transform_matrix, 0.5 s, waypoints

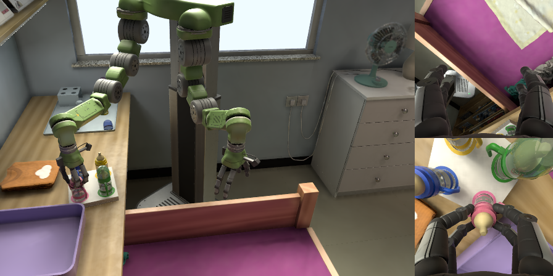R 600 68 106, 1 0 -100, -9 100 0, 30, tips 18 -23 146, 18 23 146, -18 23 145, -18 -23 146. L 253 569 194, 0 0 -100, 99 13 0, 126, tips 18 74 147, 18 -74 147, -18 -74 147, -18 74 147. Base. Camera 1008 1120 977, -62 -56 -54, -68 73 3
right matrix: -0.996 -0.089 0.006 0.600 -0.089 0.996 0.002 0.068 -0.006 0.002 -1.000 0.106; gripper: 0.030; thumb: 0.018 -0.023 0.146; index: 0.018 0.023 0.146; middle: -0.018 0.023 0.145; ring: -0.018 -0.023 0.146
left matrix: -0.130 0.992 0.000 0.253 0.992 0.130 0.001 0.569 0.001 0.000 -1.000 0.194; gripper: 0.126; thumb: 0.018 0.074 0.147; index: 0.018 -0.074 0.147; middle: -0.018 -0.074 0.147; ring: -0.018 0.074 0.147
base: 0.000 0.000 0.000

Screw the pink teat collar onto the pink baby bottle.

right matrix: -0.522 0.853 0.003 0.598 0.853 0.522 0.001 0.067 -0.001 0.003 -1.000 0.101; gripper: 0.016; thumb: 0.018 -0.014 0.143; index: 0.019 0.009 0.141; middle: -0.017 0.009 0.142; ring: -0.017 -0.010 0.142
left matrix: -0.130 0.992 -0.001 0.253 0.992 0.130 0.002 0.569 0.002 -0.001 -1.000 0.193
